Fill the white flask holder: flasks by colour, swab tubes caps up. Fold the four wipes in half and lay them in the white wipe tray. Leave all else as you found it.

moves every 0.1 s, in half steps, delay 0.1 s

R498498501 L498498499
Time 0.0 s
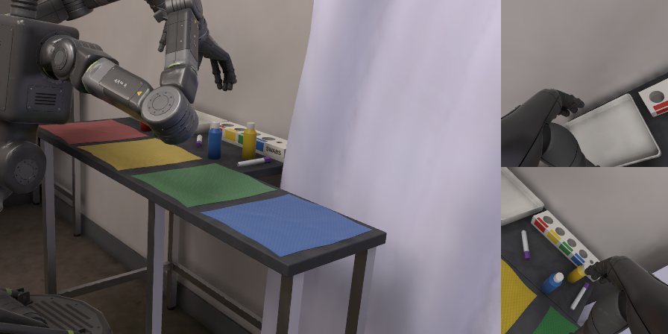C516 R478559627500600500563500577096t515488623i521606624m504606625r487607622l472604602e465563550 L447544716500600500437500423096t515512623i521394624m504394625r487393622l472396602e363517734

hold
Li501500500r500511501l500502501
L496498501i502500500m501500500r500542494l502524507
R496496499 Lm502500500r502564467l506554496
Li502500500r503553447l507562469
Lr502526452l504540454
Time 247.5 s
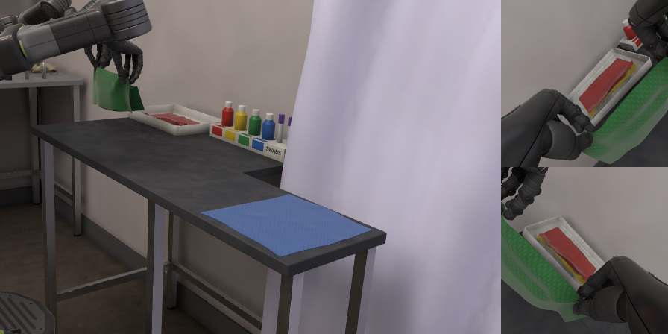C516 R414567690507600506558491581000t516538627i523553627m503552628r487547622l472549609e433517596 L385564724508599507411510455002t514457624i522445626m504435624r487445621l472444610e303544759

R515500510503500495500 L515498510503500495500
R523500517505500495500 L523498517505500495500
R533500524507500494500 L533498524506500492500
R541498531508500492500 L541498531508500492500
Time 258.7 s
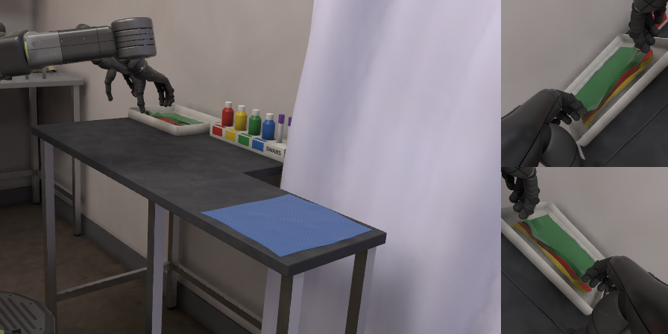C516 R431589701510599508559487580070t515504624i521589625m504589625r487590622l473590609e436530603 L401588736510599509413513452070t515496624i521411625m504411625r487410622l473408608e306560756

R440514454492500508500 L442514461492500508500
R439516456492500508500e501500489 L442516460492500508500
R441516458494500508500e500496492 L442516461494500508500
R446516460494500508500 L447516464494500508500
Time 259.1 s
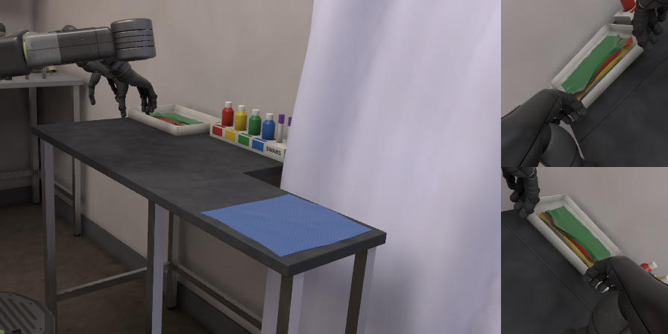C516 R419592692505600504560494580070t515504624i521589625m504589625r487590622l473590609e436530600 L389592728505600504413506452070t515496624i521411625m504411625r487410622l473408608e301560758

R453514463494500508500 L454514469494500508500
R466508474 L467508478
R479504485497500503500 L481504484499500502500
R490502492 L490502492
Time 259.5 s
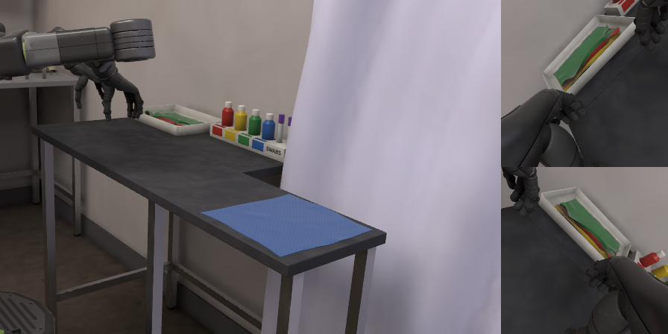C516 R410594685501600501560499580070t515504624i521589625m504589625r487590622l473590609e436531598 L381595722501600501413501451070t515496624i521411625m504411625r487410622l473408608e298562758

hold
hold
hold
B500499500
B500495500
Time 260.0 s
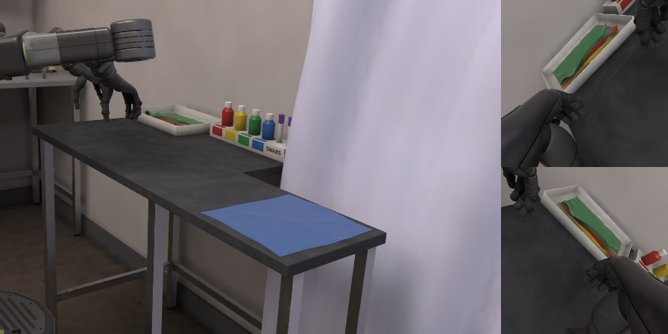C516 R410595685500600500560500580070t515504624i521589625m504589625r487590622l473590609e436531599 L380595722500600501413501451070t515496624i521411625m504411625r487410622l473408608e297562758

B500490500
B499484500
R501498496 B499479500
B499473500
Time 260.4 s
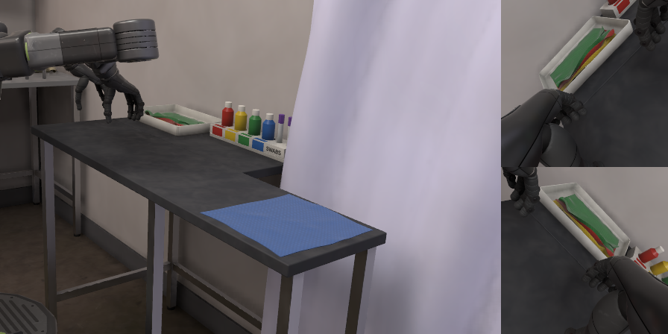C516 R413595681500600500560500580070t515504624i521589625m504589625r487590622l473590609e439531596 L383595718500600501413501451070t515496624i521411625m504411625r487410622l473408608e300562755

B498468500
B498464500
B498460501
B498455501
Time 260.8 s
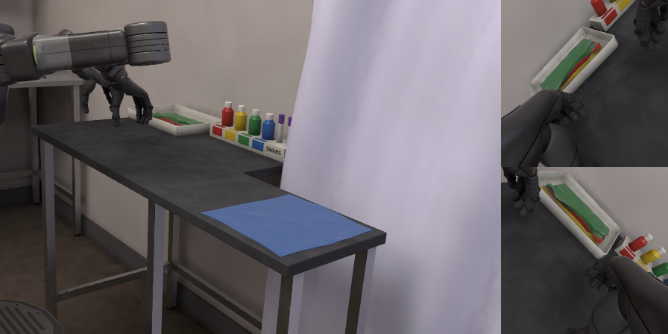C516 R421595670500600500560500580070t515504624i521589625m504589625r487590622l473590609e447531585 L392595706500600501413501451070t515496624i521411625m504411625r487410622l473408608e308562745

B498450500
B498446500
B498443500
B497440501
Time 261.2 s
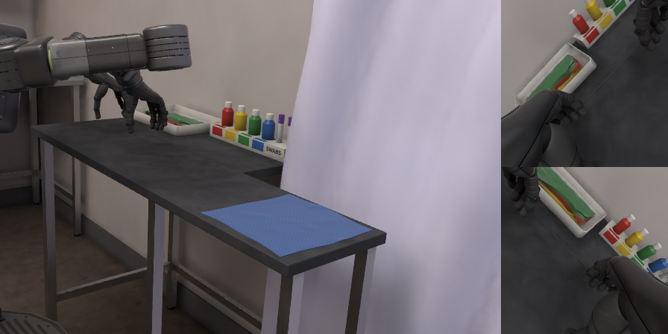C516 R435595653500600500560500580070t515504624i521589625m504589625r487590622l473590609e460531569 L406595689500600501413501451070t515496624i521411625m504411625r487410622l473408608e321562728

B497437501
B497434500
B497432500
B497431501
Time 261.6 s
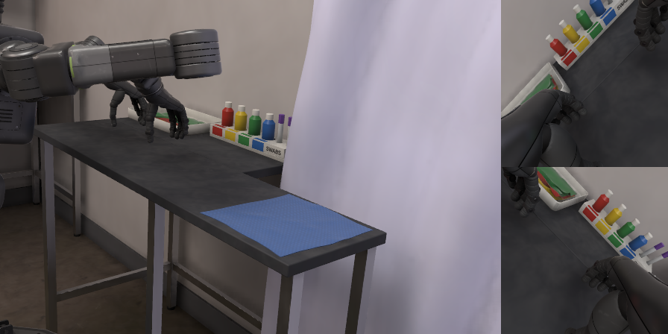C516 R453595631500600500560500580070t515504624i521589625m504589625r487590622l473590609e477531548 L423595667500600501413501451070t515496624i521411625m504411625r487410622l473408608e338562707

B497429501
B496428500
B496427500
B497428500
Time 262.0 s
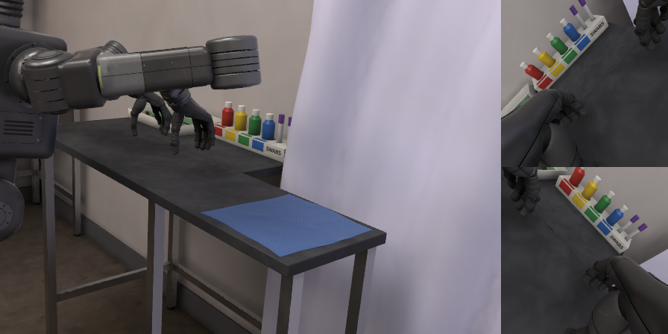C516 R472595607500600500560500580070t515504624i521589625m504589625r487590622l473590609e497531524 L442595643500600501413501451070t515496624i521411625m504411625r487410622l473408608e357562682

B497428501
B497428501
B497429501
B497431500
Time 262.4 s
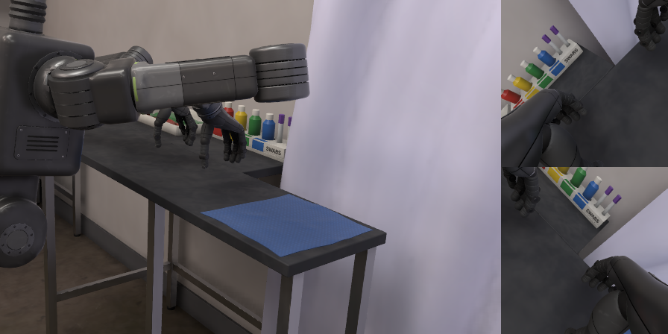C516 R492595582500600500560500580070t515504624i521589625m504589625r487590622l473590609e516531499 L462595619500600501413501451070t515496624i521411625m504411625r487410622l473408608e377562658

B497433500
B497435500
B497437501
B497441501
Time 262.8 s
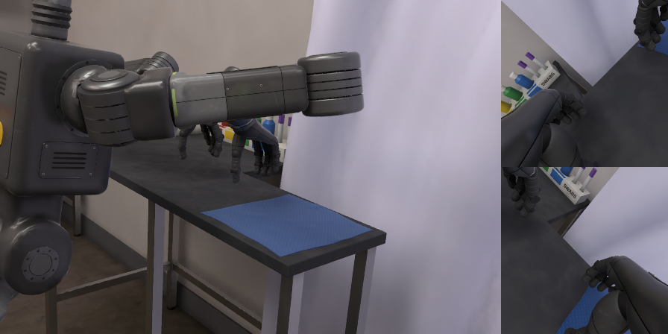C516 R510595560500600500560500580070t515504624i521589625m504589625r487590622l473590609e535531476 L480595596500600501413501451070t515496624i521411625m504411625r487410622l473408608e395562635

B497445500
B498448500
B498452500
B498455501
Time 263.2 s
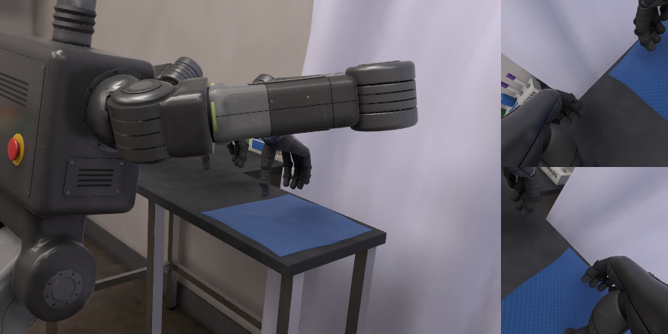C516 R525595541500600500559500580070t515504624i521589625m504589625r487590622l473590609e550531457 L495595578500600501413501451070t515496624i521411625m504411625r487410622l473408608e410562616

B498461500
B499465500
B499470500
B499475501
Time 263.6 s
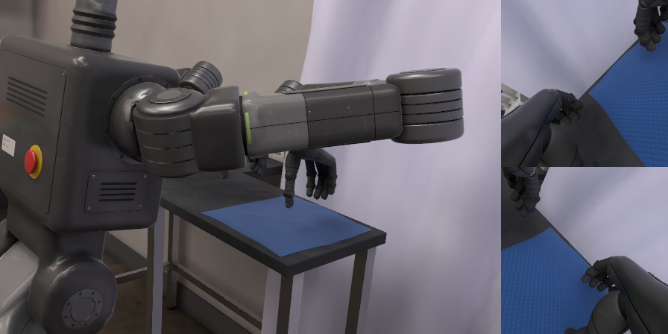C516 R535595528500600500559500580070t515504624i521589625m504589625r487590622l473590609e562531444 L506595564500600501413501451070t515496624i521411625m504411625r487410622l473408608e422562602

B499481500
B499486500
B499491500
hold
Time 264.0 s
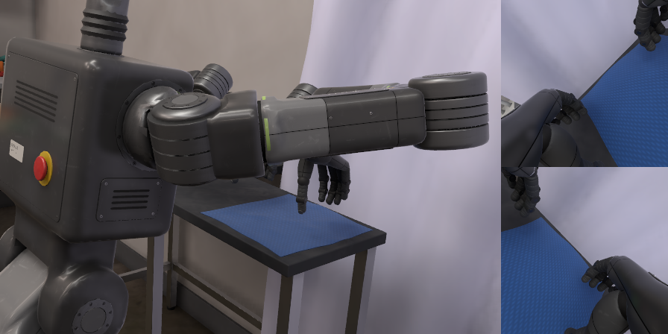C516 R540595522500600500559500580070t515504624i521589625m504589625r487590622l473590609e567531437 L510595559500600501413501451070t515496624i521411625m504411625r487410622l473408608e427562595

hold
hold
R499500498 L499500498
R502504493 L502504493
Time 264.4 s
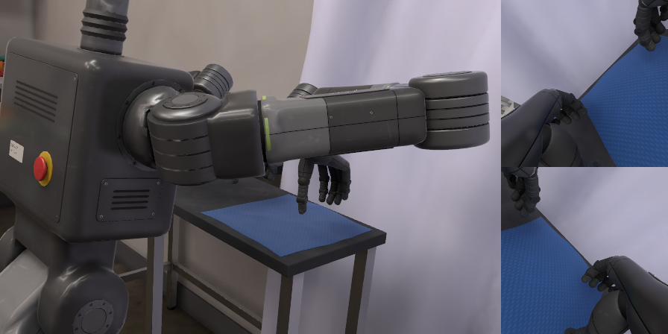C516 R540595522500600500559500580070t515504624i521589625m504589625r487590622l473590609e568531436 L510595559500600501413501450070t515496624i521411625m504411625r487410622l473408608e427562594

R505510486 L507510488
R508516481 L508514483
R509520481500502500500 L509518481500502500500
R512520482 L510518483
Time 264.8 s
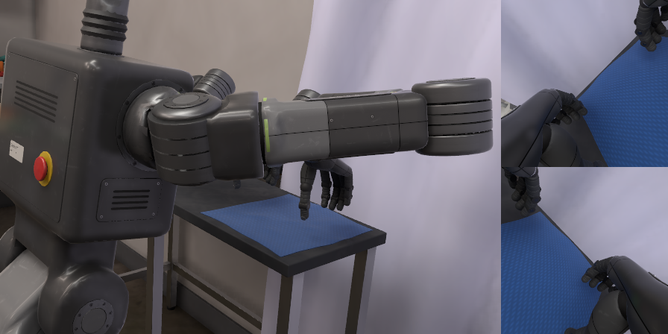C516 R542597520500600500559500580070t515504624i521589625m504589625r487590622l473590609e568532434 L512598556500600501413501451070t515496624i521411625m504411625r487410622l473408608e429564593

R510520483 L509520485
R507520486 L507520486
R501524489498500501500 L504522491498500499500
R501524496 L500524494
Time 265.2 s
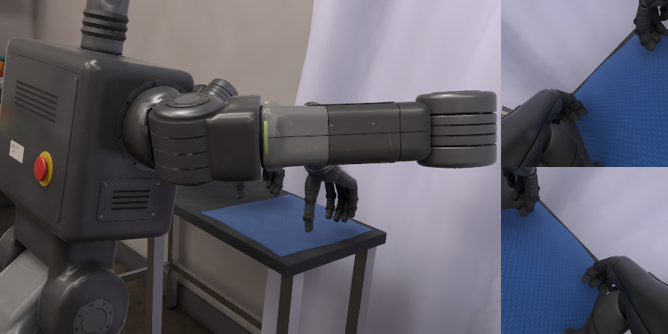C516 R544602517500600500560500580070t515504624i521589625m504589625r487590622l473590609e569536430 L514602553500600501413501451070t515496624i521411625m504411625r487410622l473408608e432567592

R499518498 L499520498500500500500
R500512500 L499512498
hold
L498500499
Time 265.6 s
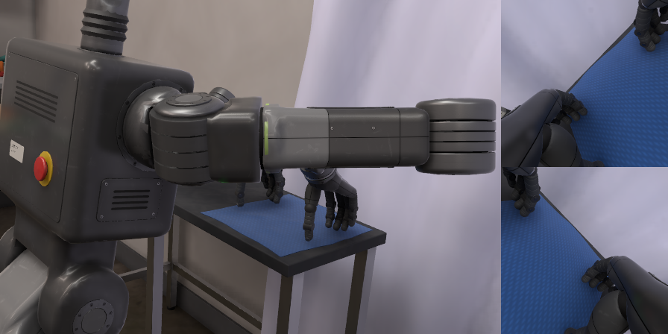C516 R544606516500600499560501580070t515504624i521589625m504589625r487590622l473590609e569538430 L514606553500600500413500451070t515496624i521411625m504411625r487410622l473408608e432569591

hold
R498498499 L498498501
hold
L498498501
R498502499 L498502499
R498504499 L499504498
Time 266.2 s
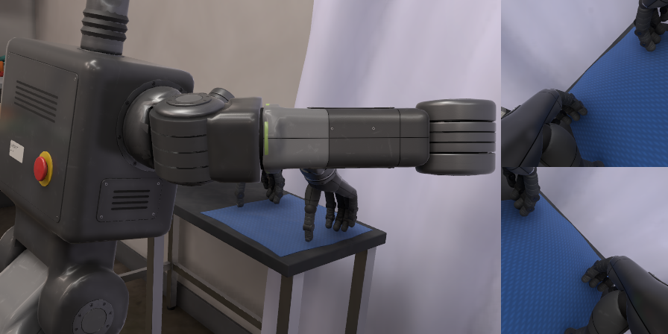C516 R544606516500600499560501580070t515504624i521589625m504589625r487590622l473590609e569538430 L514606553500600500413500451070t515496624i521411625m504411625r487410622l473408608e432569591

R498506501 L499506498
R500506500 L498506501
R499506498 L498506501
R498506499 L498506499
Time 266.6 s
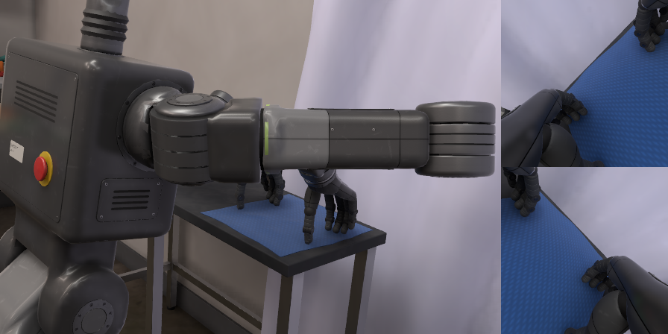C516 R544607516500600500560501580070t515504624i521589625m504589625r487590622l473590609e569539430 L514607553501600500413501451070t515496624i521411625m504411625r487410622l473408608e432570591

R498506499 L498506499
Lm500499500
Rm500501501
Lt501500501
Rt500500501 Lm500499501
Rm500501502
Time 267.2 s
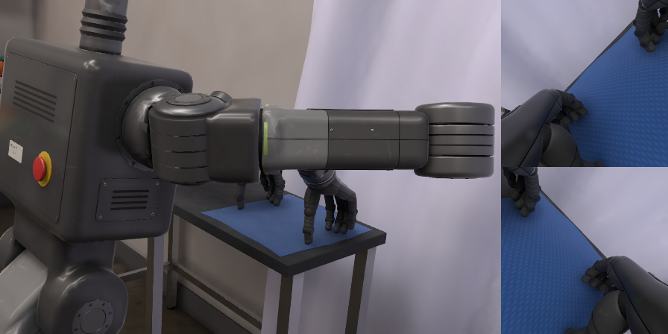C516 R544608516500600500560500580070t515504624i521589625m504589625r487590622l473590609e569539430 L514607553501600500413501451070t515496624i521411625m504411625r487410622l473408608e432570591

hold
Rt501500500
Rt501500500 Lm499498501
hold
R499506498
hold
Rm501502501 L498506501499500502500t501501499
hold
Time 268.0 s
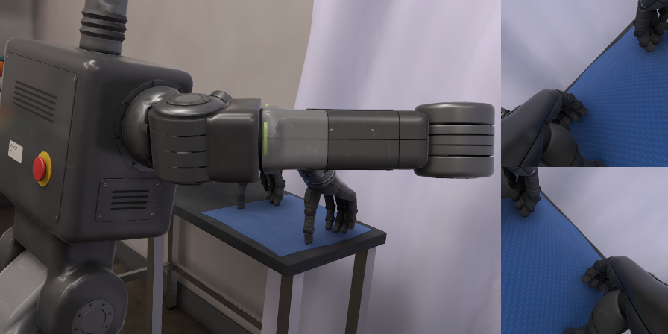C516 R544607516501600500560499580070t515504625i521589625m504589625r487590622l473590609e569539430 L514607553501600500412501452070t515495625i521411625m504411625r487410622l473408608e432570591

Lt501501499
Rm500503501
Rt500504500i500494500m500495500r500495500l500493500 Lt500493500i500506500m500505500r500505500l500505501
R498504499t500510500i500488500m500489500r500489500l500488500 Lt500488500i500512500m500511500r500510500l500511501
Rt500511500i500487500m500488500r500489500l500488500 Lt500486500i500513500m500512500r500511500l500512501
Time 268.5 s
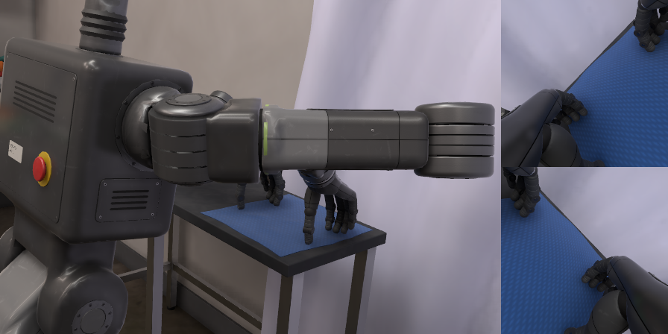C516 R544607516501600500560499580068t515504625i521586625m504588625r487588622l473585609e569539430 L514607553501600500412501452066t515494624i521413625m504412625r487412622l473411609e432570591

Rt500511500i500488500m499500500r500488500l500488500 L496506499t500487500i500512500m500501500r500512500l500511500
R497506497t500510500i500488500m500502500r500488500l500494500 Lt500489500i500512500m500498500r500512500l500510500
Rt500510500i500495500r500489500l500495500 Lt500490500i500507500r500512500l500510500
Rt500510500i500495500r500494500l500496500 Lt500490500i500505500r500506499l500503500
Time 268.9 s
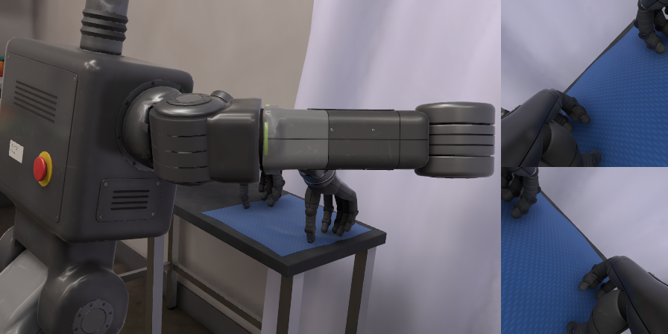C516 R544607516500600500560500580051t515513625i521571625m504587625r487572622l473572609e569539431 L514607553501600500412501452047t515482624i521428626m504412625r487427622l473426610e432570591

R499504498t500500499i500499500r500503500l500503500 Lt500500499i500502500m500501500r500497499l500497500
Rt501506499i500495499m500497500r500504500l500503500 Lt500494499i500505499m500504500r500496500l500496500
Rt501512498i500492499m500494500r500502500l500503500 Lt501488497i499508498m501507499r500497500l500498500
Rt501515498i500491498m500493499 Lt501486498i499508498
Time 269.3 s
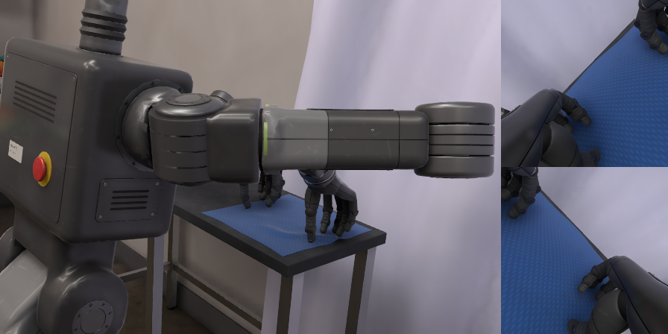C516 R544607516500600500560500580047t515516624i521568625m504587625r487572622l472574609e569539430 L514607553501600500412501452041t515479624i521432625m504413625r487428622l473426610e432570591

Rt501514498i500493499m500493500r500498500l500498500 Li499507499m500506500r500502500l500501500
R497506497t501510499i500494499m500492500r500497500l500496500 Lt500494499i500504499m500507500r500502500l500502500
Rt500506499m500492500r500496500l500496500 Lt500496499i500503500m500508500r500503500l500503500
R498498499500500500500t500504499i500496499m500491499r500496500l500496500 L498498499500500500500t499507503i501494502m500500501l500501500
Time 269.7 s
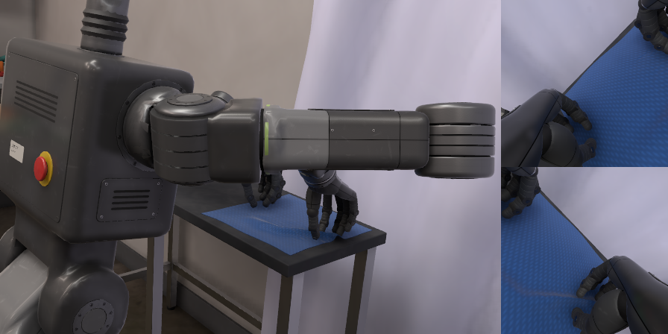C516 R544607517500600500560499580025t516531623i521559624m504585625r487570622l472571609e569539430 L515607553501600500412501452024t516466622i520440623m504414625r487429622l473427610e432570591

Rt500504499i500496499m500490499r500496500l500496500 Lt499505502i500496502m500501501r501500500
Rm500492499r500496500l500496500 Lt500499500i500501500m500502500l500500499
Rt500503499i499496500m500496500r500496500l500496500 Lt501489497i500507498m500504500r500501500l500501500
Rt500503499m500497500 Li500507498m500505499
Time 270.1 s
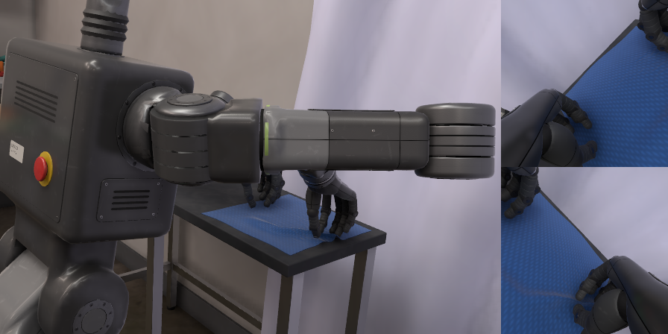C516 R544607517500600500560500580014t516535622i521554623m504575624r487565622l472566609e569540430 L515607553501600501412501452026t516468623i521438625m504416625r488430621l473428609e432570591

Rt500503500i500497500m500497500r500497499l500498500 Lt500492498l500501500
Rt499490503i501507502m500498501r500500499l500501500 Li500502500m500503500r500501500l500502500
Ri501513502m500494501r500504500l500505500 Lt499513503i500491502m500502501r500502500l500502500
Rt499490503i500514502 Li500490502m500507501
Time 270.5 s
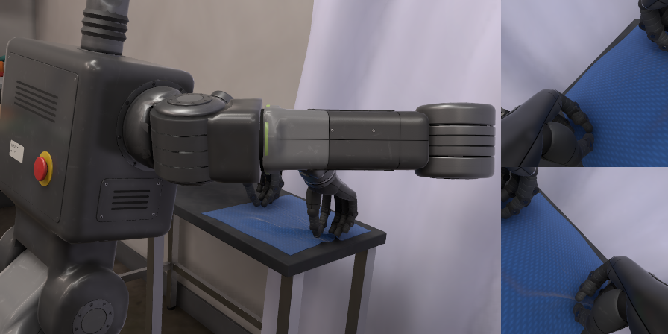C516 R544607517500600500560500580015t516533623i521555624m504572625r487562621l472565609e569539430 L515607553501600500412501452012t516458621i521444623m504420625r487432621l472430609e432570591

Rt499496501m500495500 Lm500512500r500501500l500501500
Ri500503500m500496500 Lm500512500
Lt500498500i500502500m500499500r500501500l500501500
Rm500499500 L498494499t500491498i500506499m500497499l500502500
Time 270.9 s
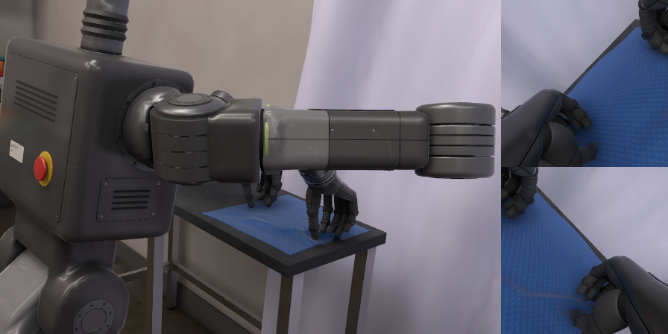C516 R544607517500600500560500580023t515528624i521566625m504566625r487566622l472569609e569539430 L515607553501600501412501452026t515472624i521434625m504429626r487433621l472431609e432570591

Rm500501500 L497488497t501486497i500509498m500499499
L499482496i500506498r500501500
L498482494t501494499
L497486497t499512503i500492502m500507501r500499500l500498500
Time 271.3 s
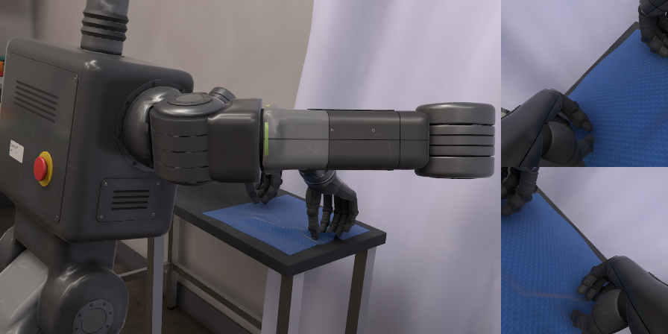C516 R544607517500600500560500580023t515528624i521566625m504566625r487566622l472569609e569539430 L514605553501600500412501452010t516459621i521442623m504427625r488434621l472433609e432569591

Rt500498501
L498498501
hold
Lt500502500
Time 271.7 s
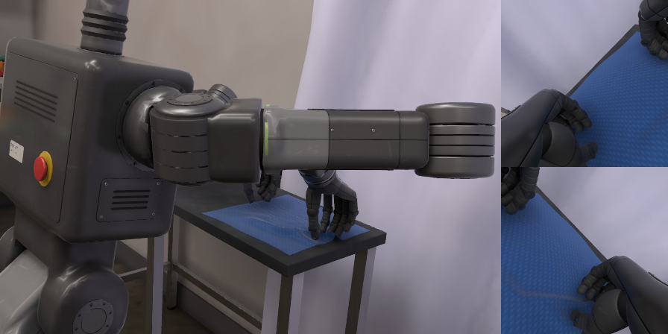C516 R544607517500600500560500580023t515528625i521566625m504566625r487566622l472569609e569539430 L514604552501600500412501452023t515472624i521434626m504433626r487433621l472431609e433569591

hold
Lt500502500i500499500m500499500r500499500l500499500
Lt500507500i500493500m500494500r500493500l500494500
Lt500512500i500488500m500488500r500489500l500488500
Rt499497500 Lt500516500i500484500m500486500r500488501l500484500
Lt500518500i500482500m500484500r500486501l501486500
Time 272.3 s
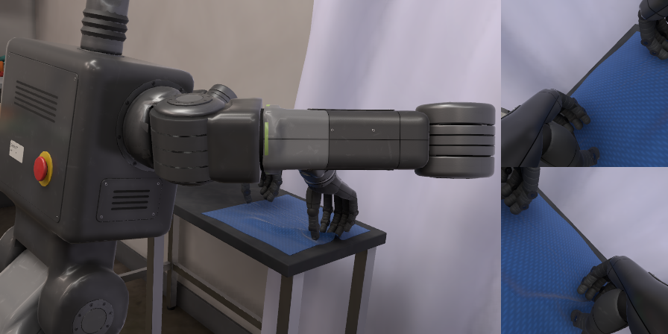C516 R544607517500600500560500580024t515528625i521566625m504566625r487566622l472569609e569539430 L514604552501600500412501452040t515480624i521425626m504425626r487425621l472422610e433569591

Lt500514500m500487500r500486500l501491499
hold
Lr500494499l500496499
hold
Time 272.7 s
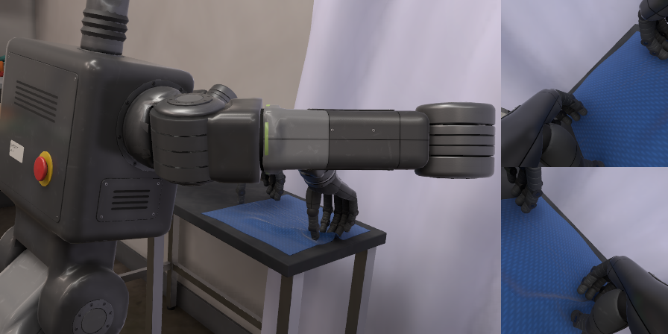C516 R544607517500600500560500580024t515528624i521566625m504566625r487566622l472569609e569539430 L514604552501600500412501452071t515496625i521410626m504411626r487410622l473411609e433569591

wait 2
L498500499
L498504499
L500504500
L500504500
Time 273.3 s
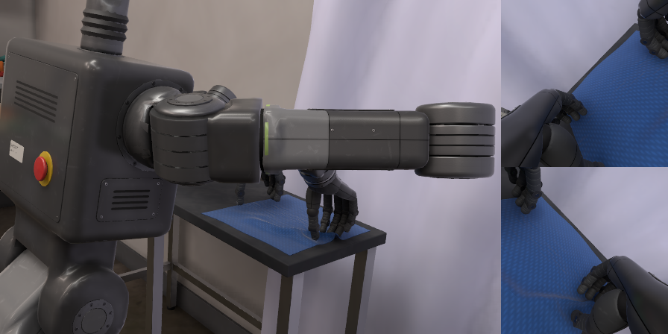C516 R544607517500600500560500580024t515528624i521566625m504566625r487566622l472569609e569539430 L514605552501600500412501452072t515497624i521410626m504410626r487409621l472408608e432569591

L499504498
Rt500496500 L498504499
Rt500496501
hold
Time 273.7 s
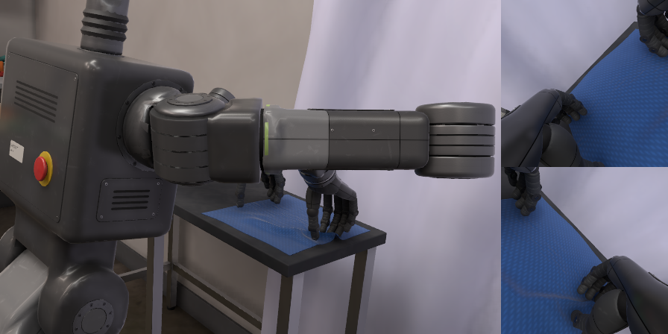C516 R544607517500600500560500580024t515527624i521566625m504566625r487566622l472569609e569539430 L514606552501600500412501452072t515497624i521410626m504410626r487409621l472408608e432570591

hold
L499500498
L499504498
L499506498
Rt499497500 L498504501
L498504501
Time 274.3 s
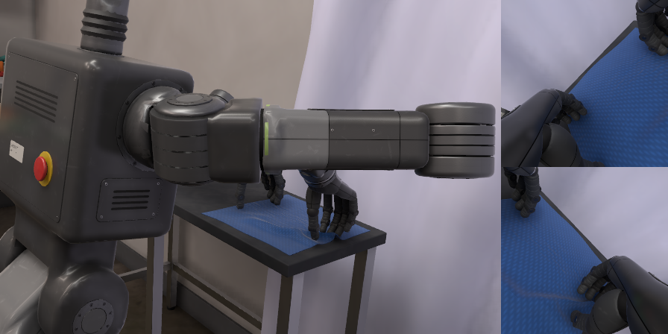C516 R544607517500600500560500580024t515527625i521566625m504566625r487566622l472569609e569539430 L514607552501600500412501452072t515497624i521410626m504410626r487409621l472408608e432570591

L498506501
L498508499m500499500
Rt500498501
L498506499m500498500
